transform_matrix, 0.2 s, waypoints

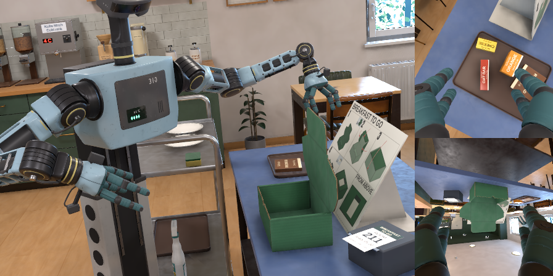R 392 -299 1085, 34 78 -53, -91 40 0, 112, tips 19 -66 131, 19 66 131, -19 66 131, -19 -66 131. L 328 666 1045, 41 -15 -90, -34 -94 0, 90, tips 19 53 131, 19 -53 131, -19 -53 131, -19 53 131. Base. Camera 1302 -985 1511, -67 69 -27, 74 67 -10
right matrix: -0.213 -0.915 0.344 0.392 -0.484 0.404 0.776 -0.299 -0.849 -0.001 -0.528 1.085; gripper: 0.112; thumb: 0.019 -0.066 0.131; index: 0.019 0.066 0.131; middle: -0.019 0.066 0.131; ring: -0.019 -0.066 0.131
left matrix: 0.844 -0.341 0.413 0.328 -0.306 -0.940 -0.151 0.666 0.440 0.001 -0.898 1.045; gripper: 0.090; thumb: 0.019 0.053 0.131; index: 0.019 -0.053 0.131; middle: -0.019 -0.053 0.131; ring: -0.019 0.053 0.131
base: 0.000 0.000 0.000

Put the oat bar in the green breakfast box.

right matrix: -0.212 -0.914 0.344 0.391 -0.484 0.405 0.776 -0.300 -0.849 -0.002 -0.528 1.085
left matrix: 0.844 -0.341 0.413 0.336 -0.306 -0.940 -0.152 0.661 0.440 0.002 -0.898 1.015; gripper: 0.077; thumb: 0.019 0.045 0.131; index: 0.019 -0.043 0.131; middle: -0.019 -0.043 0.131; ring: -0.019 0.043 0.131
